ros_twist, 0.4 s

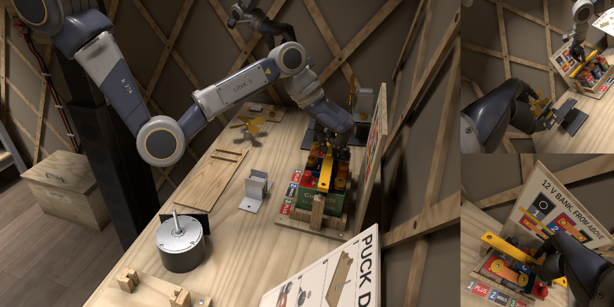R 557 1 163, 0 0 -100, 100 0 0, 0, tips 16 35 124, 17 56 125, 7 45 63, -10 43 56, -22 42 51. L 364 346 260, 48 -21 -85, -78 35 -52, 31, tips 15 -15 125, 15 -78 125, 6 -43 74, -10 -41 66, -22 -39 59. Base. Camera 579 -625 574, -34 75 -57, 92 38 -5

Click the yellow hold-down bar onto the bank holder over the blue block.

right_twist: {linear: {x: -0.003, y: -0.003, z: -0.026}, angular: {x: 0.00, y: -0.03, z: -0.03}}
right_gripper: {position: 0.000}
right_thumb: {thumb_x: 0.000, thumb_y: 0.000, thumb_z: 0.000}
right_index: {index_x: 0.000, index_y: 0.000, index_z: 0.000}
right_middle: {middle_x: 0.000, middle_y: 0.000, middle_z: 0.000}
right_ring: {ring_x: 0.000, ring_y: 0.000, ring_z: 0.000}
right_little: {little_x: 0.000, little_y: 0.000, little_z: 0.000}
left_twist: {linear: {x: 0.000, y: 0.000, z: 0.000}, angular: {x: 0.00, y: 0.00, z: 0.00}}
left_gripper: {position: 0.030}
left_thumb: {thumb_x: 0.000, thumb_y: 0.000, thumb_z: 0.000}
left_index: {index_x: 0.000, index_y: 0.000, index_z: 0.000}
left_middle: {middle_x: 0.000, middle_y: 0.000, middle_z: 0.000}
left_ring: {ring_x: 0.000, ring_y: 0.000, ring_z: 0.000}
left_little: {little_x: 0.000, little_y: 0.000, little_z: 0.000}
cmd_vel: {linear: {x: 0.000, y: 0.000}, angular: {z: 0.000}}
